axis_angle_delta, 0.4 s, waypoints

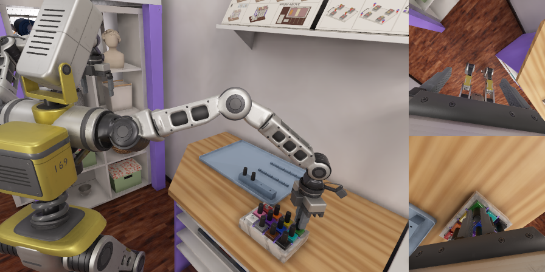R 110 -742 76, 1 0 -100, -96 -28 -1, 17. L 390 101 334, 0 0 -100, 0 -100 0, 110. Base. Camera -502 -529 628, 89 16 -43, 20 -98 5

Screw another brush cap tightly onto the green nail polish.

right position: -0.1 0.0 0.0; rotation: 0.02 0.05 -1.00 3.8; gripper: 1.0
left position: 0.0 0.0 0.0
base: 0.0 0.0 0.0
